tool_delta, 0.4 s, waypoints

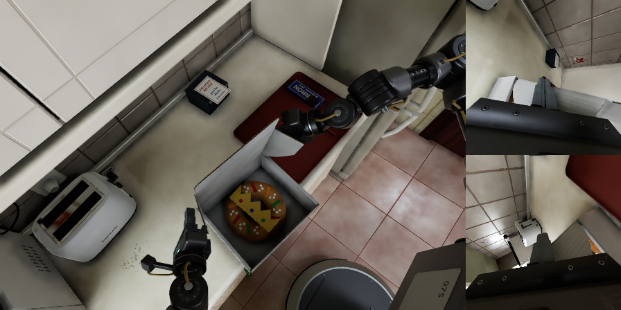R 35 710 390, -86 51 2, 51 86 -3, 0. L -164 694 172, -15 43 89, 43 -78 45, 0. Base. Camera 908, -7 90 43, 100 8 0

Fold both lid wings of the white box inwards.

R500500500500500500500 L500500500501500500505 B500500500
